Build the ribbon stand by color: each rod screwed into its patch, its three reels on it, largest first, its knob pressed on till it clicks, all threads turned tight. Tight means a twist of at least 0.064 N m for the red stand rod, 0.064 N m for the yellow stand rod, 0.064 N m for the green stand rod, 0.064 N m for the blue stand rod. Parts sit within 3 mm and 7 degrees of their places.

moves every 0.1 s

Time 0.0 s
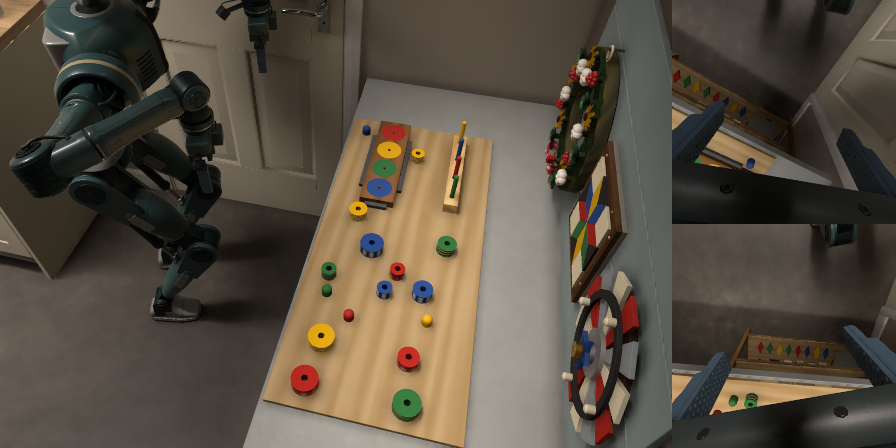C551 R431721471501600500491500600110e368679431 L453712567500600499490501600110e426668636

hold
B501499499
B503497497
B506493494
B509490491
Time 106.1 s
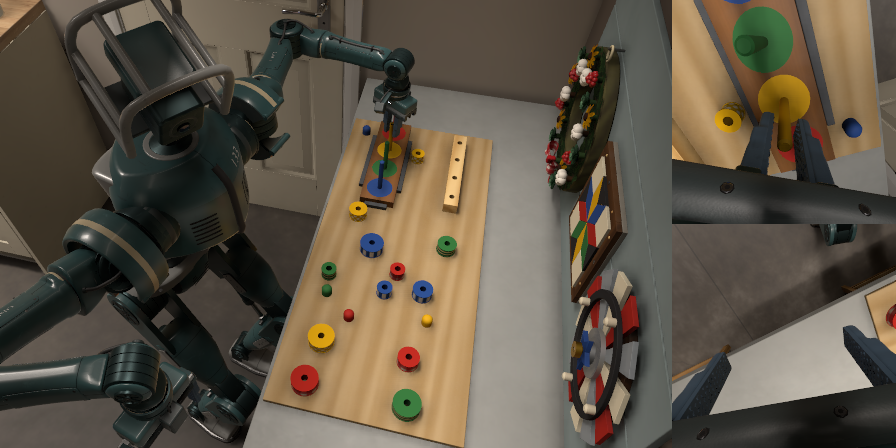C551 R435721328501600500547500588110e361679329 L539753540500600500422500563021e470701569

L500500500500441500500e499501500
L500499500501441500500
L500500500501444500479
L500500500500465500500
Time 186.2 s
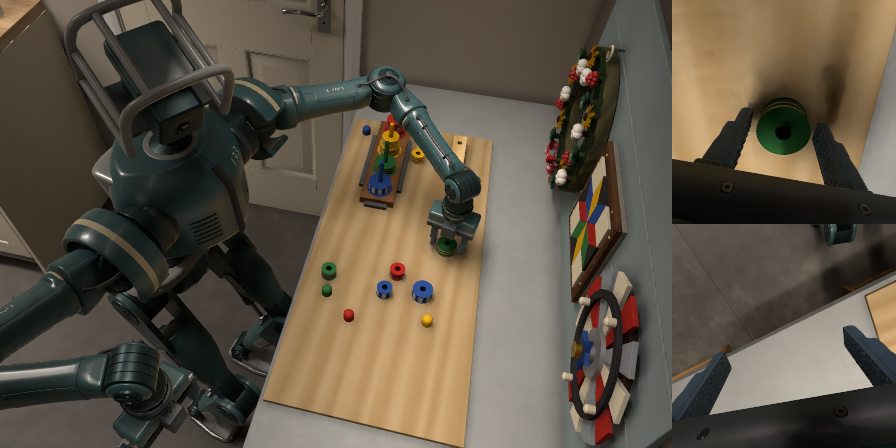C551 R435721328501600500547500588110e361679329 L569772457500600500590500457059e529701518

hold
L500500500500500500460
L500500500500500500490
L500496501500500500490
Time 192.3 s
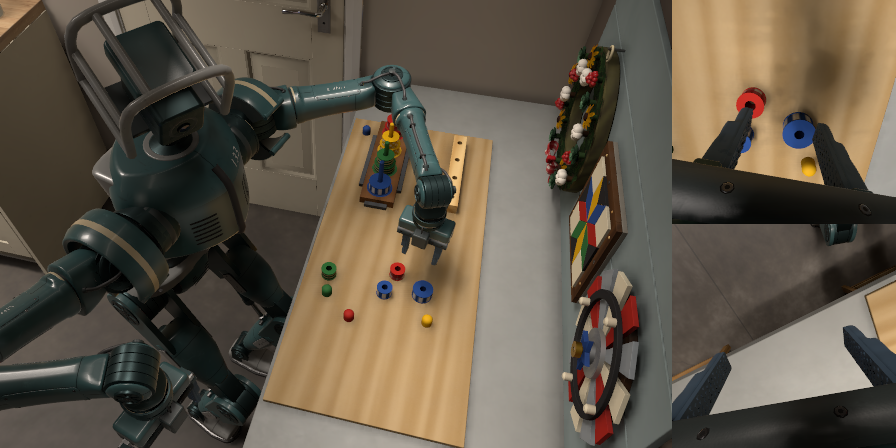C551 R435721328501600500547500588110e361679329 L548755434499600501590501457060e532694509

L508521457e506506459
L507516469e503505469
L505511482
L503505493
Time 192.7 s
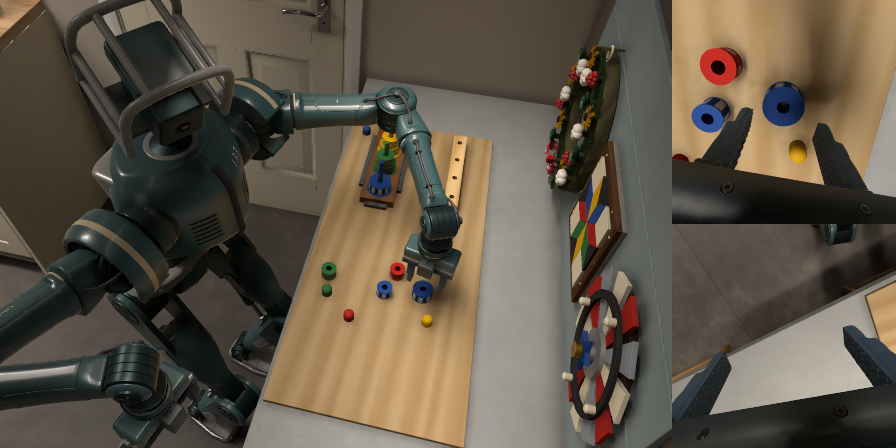C551 R435721328501600500547500588110e361679329 L551761422500600501590501457060e534697495

L501501498
hold
hold
L500505502
L500511504
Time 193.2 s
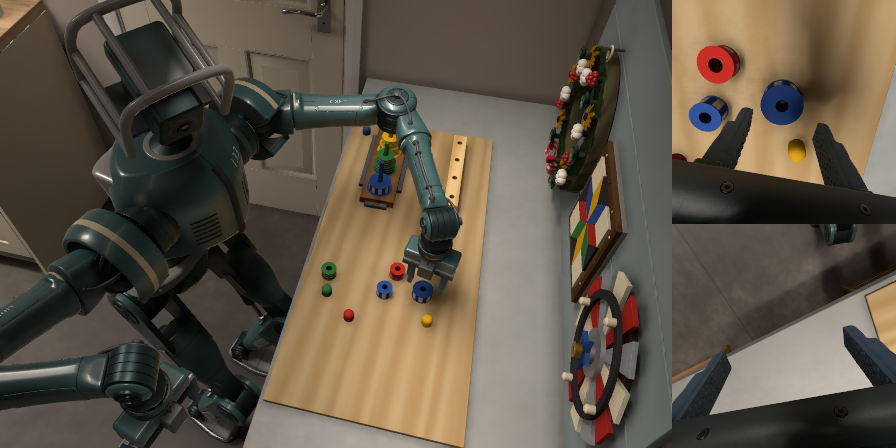C551 R435721328501600500547500588110e361679329 L551762422500600500590500457060e534697494

L500519505
L500523504
L500521502
L500514501
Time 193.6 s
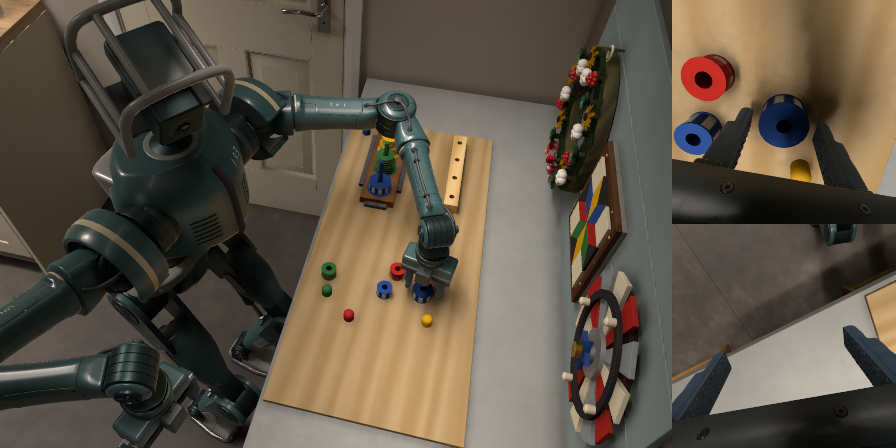C551 R435721328501600500547500588110e361679329 L551769424500600500590500457060e534701495

L500507500
hold
L500500500
hold
L500500500500500500460
L500500500500500500460
L500500500500500500460
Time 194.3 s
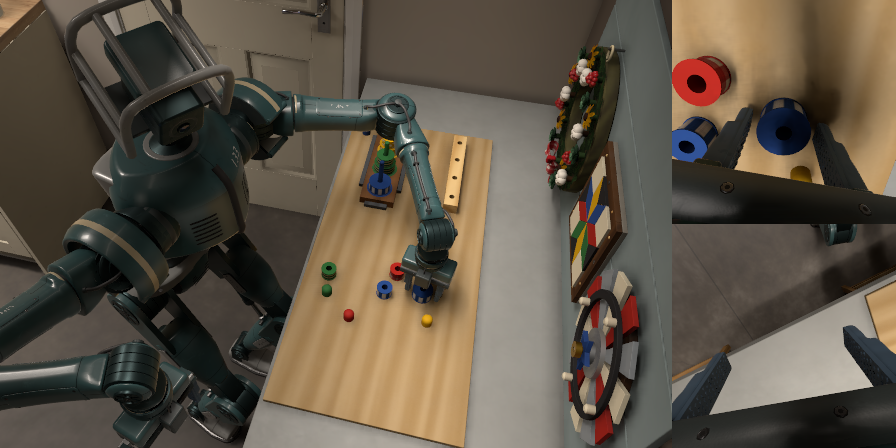C551 R435721328501600500547500588110e361679329 L551772424500600500590500457060e534702495

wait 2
L500500500500500500460
L500500500500500500460
L500500500500500500490
L500499500500500500490
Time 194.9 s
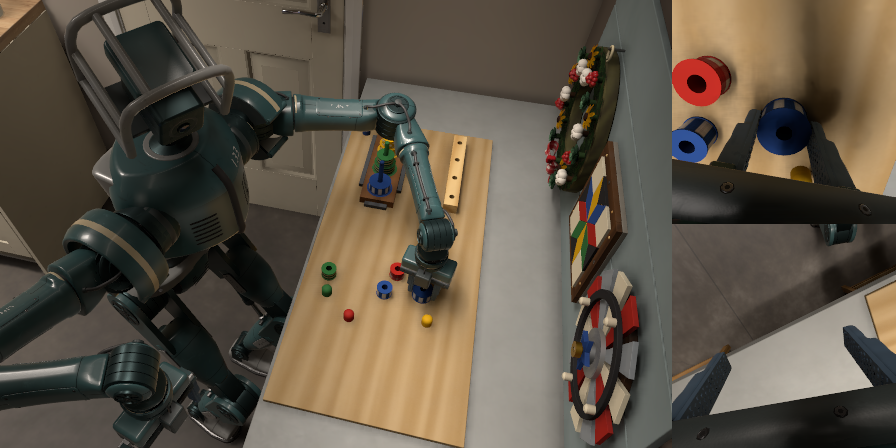C551 R435721328501600500547500588110e361679329 L551772424500600500590500457045e534702495

L500493500500500500490
L499486502
L497478513
L494473525e497484530
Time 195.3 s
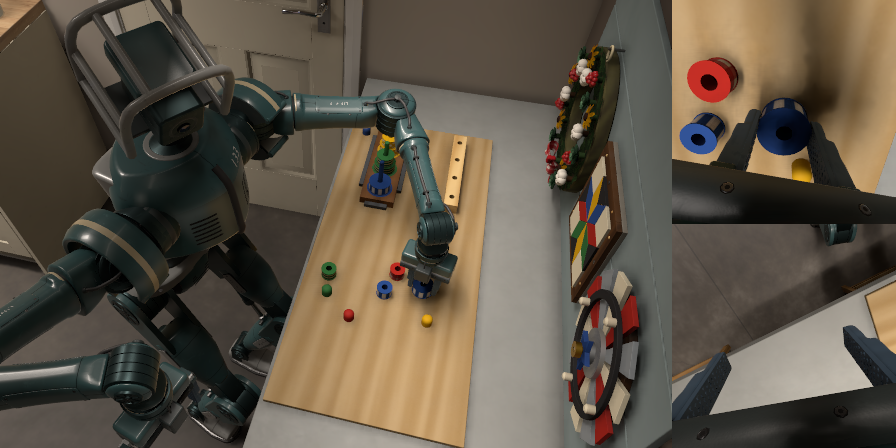C551 R435721328501600500547500588110e361679329 L550768425500600500590500457045e534700498

L491470539e494483543
L487471548e490485548
L486474553
L486476555
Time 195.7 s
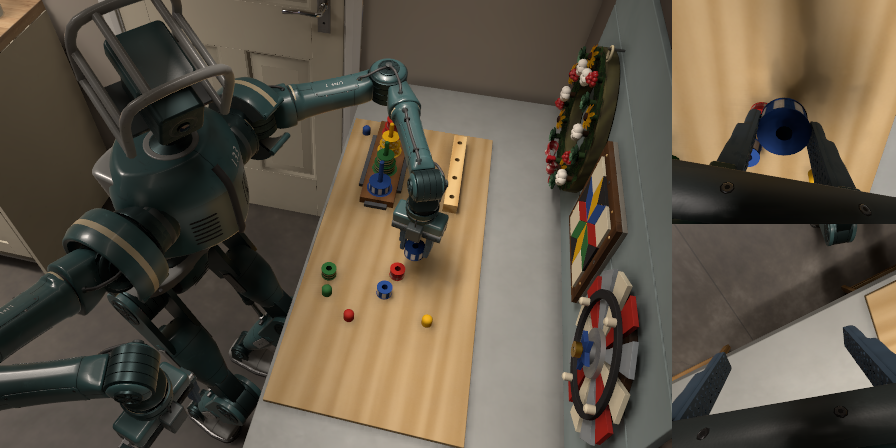C551 R435721328501600500547500588110e361679329 L545754445501600500590499457045e529694518

L486478555500500501500
L486480556
L485482558
L485484559
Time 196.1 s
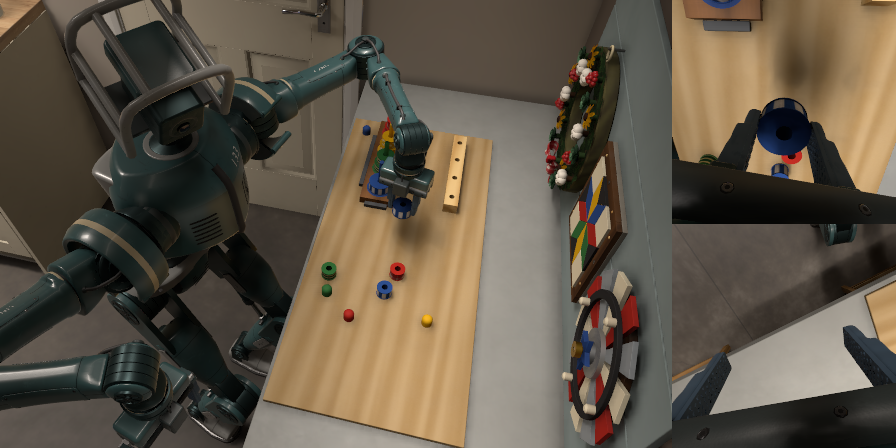C551 R435721328501600500547500588110e361679329 L539746469501600499590499457045e517694541

L486486559
L486489558
L486492554
L488494548
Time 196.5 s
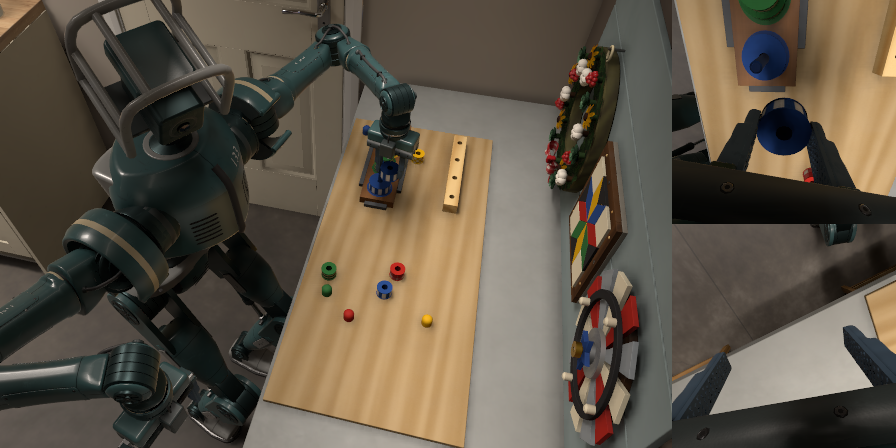C551 R435721328501600500547500588110e361679329 L533741493501600499590499457045e498698558

L492496536
L495498522
L498500510
hold
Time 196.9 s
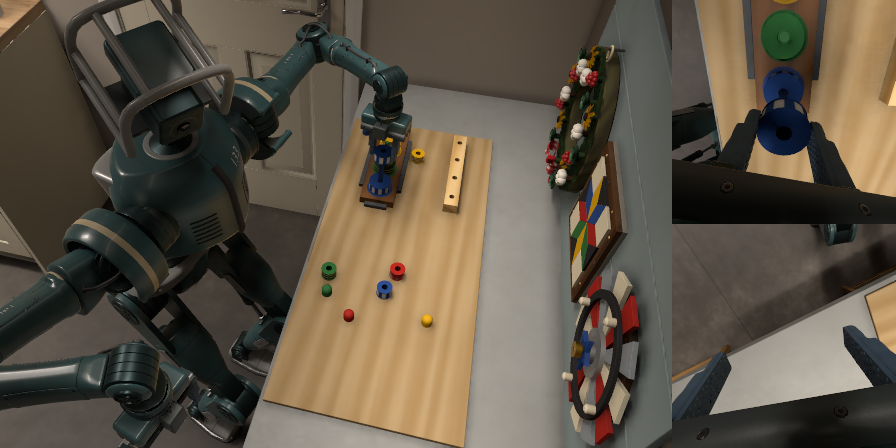C551 R435721328501600500547500588110e361679329 L530740504500600500590500457045e488700564

L500500501
hold
L500500500
L500502500
L500504500
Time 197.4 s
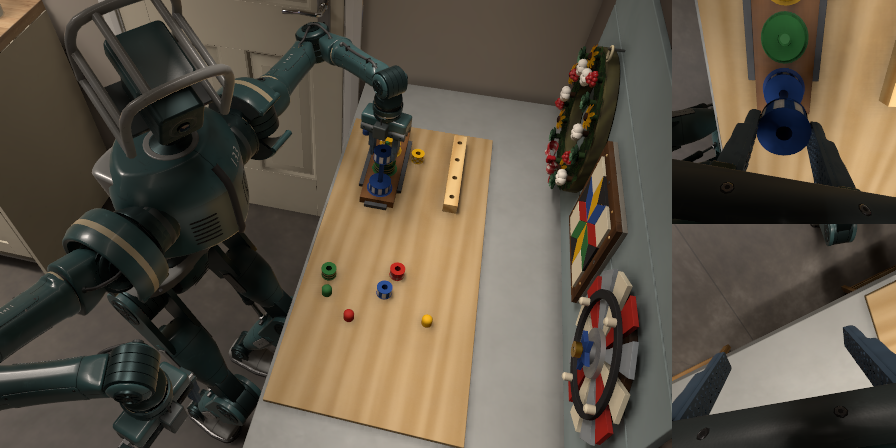C551 R435721328501600500547500588110e361679329 L530740504500600500590500457045e488700564

L500507500
L500510500
L500515500
L500520500
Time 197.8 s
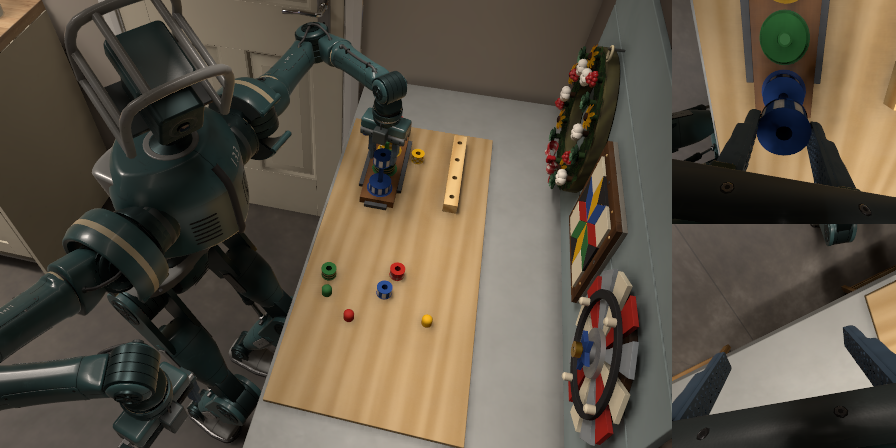C551 R435721328501600500547500588110e361679329 L530744504500600500590500457045e487700564

L499529500e496504500
L499535500
L500531500
L500522501
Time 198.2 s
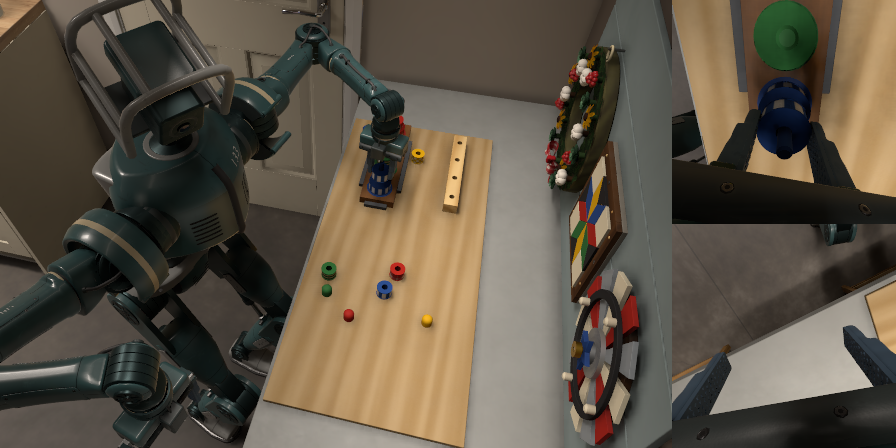C551 R435721328501600500547500588110e361679329 L530757504500600500590500457045e486701564

L500512500
hold
hold
hold
L500500500500500500512
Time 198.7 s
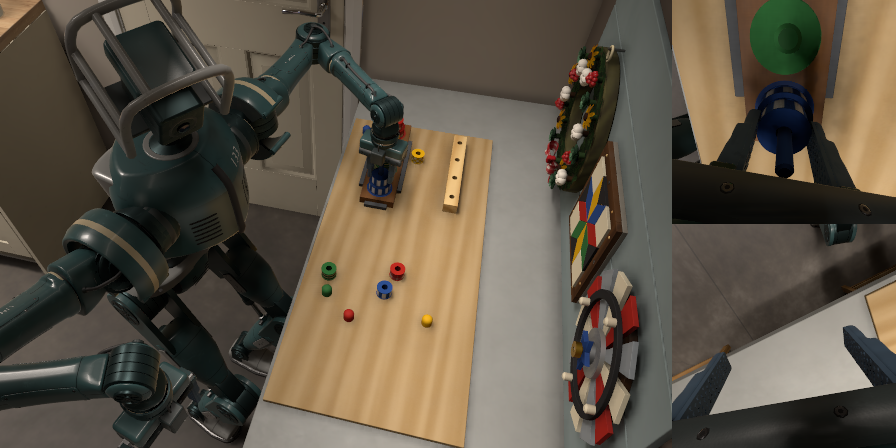C551 R435721328501600500547500588110e361679329 L530760504500600500590500457045e486701564

hold
hold
hold
L500496500
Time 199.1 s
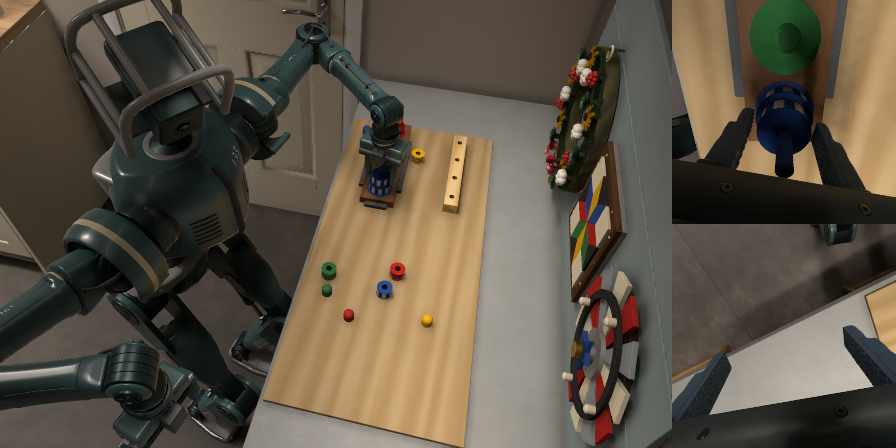C551 R435721328501600500547500588110e361679329 L530760504500600500590500457057e486701564

L500490500
L501484497500500500492
L501480490
L503482477
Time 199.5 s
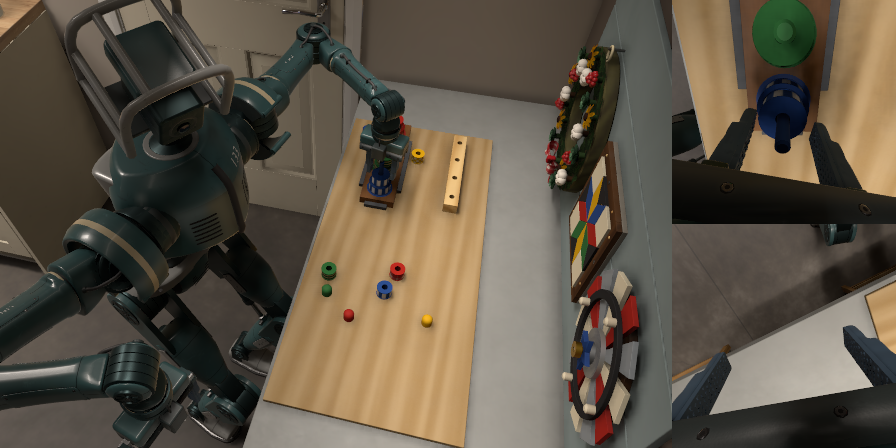C551 R435721328501600500547500588110e361679329 L530755503500600500590500457053e488701564

L504488460
L506495448
L506500441
L506505439e549488457
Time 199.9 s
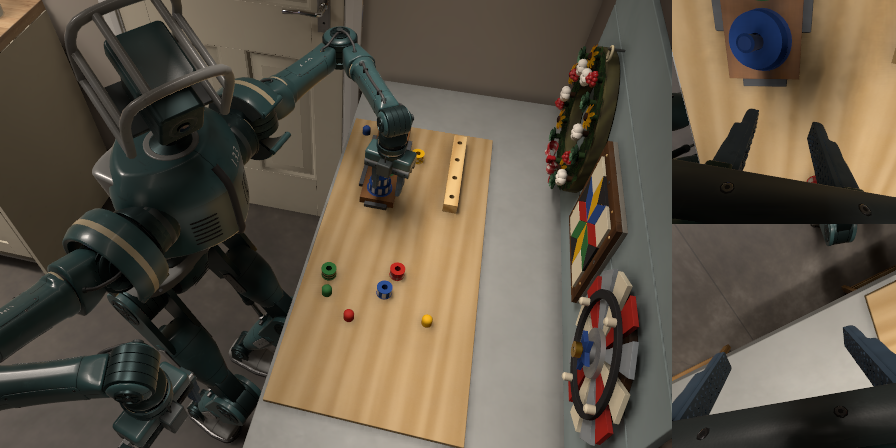C551 R435721328501600500547500588110e361679329 L532751485500600500590500457049e506697552

L506508439e546488450
L507510440e540492449
L506513441e534496447
L506514443
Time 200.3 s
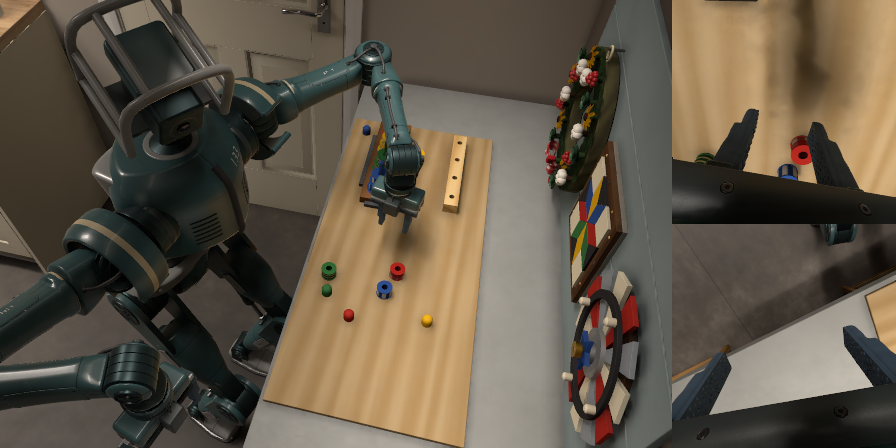C551 R435721328501600500547500588110e361679329 L535755459500600500590500457049e524693529

L505514448
L504513459
L503509472
L503505486
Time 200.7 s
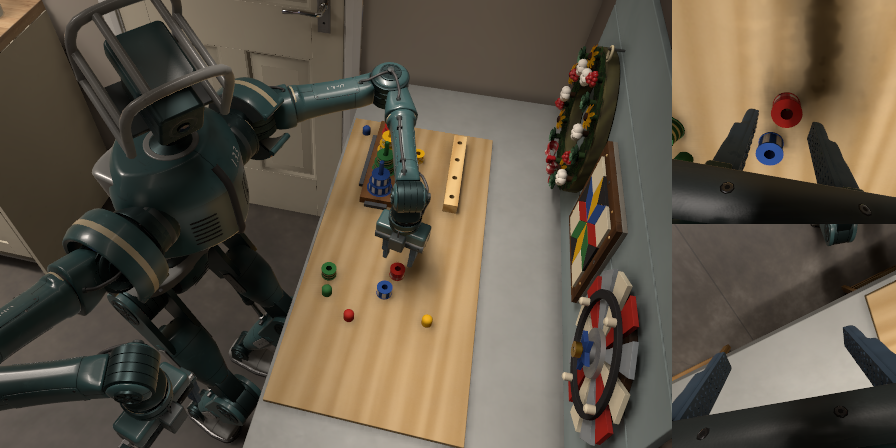C551 R435721328501600500547500588110e361679329 L537760439499600501590501457049e531695512

L502502495
hold
L500500500
hold
L499503501
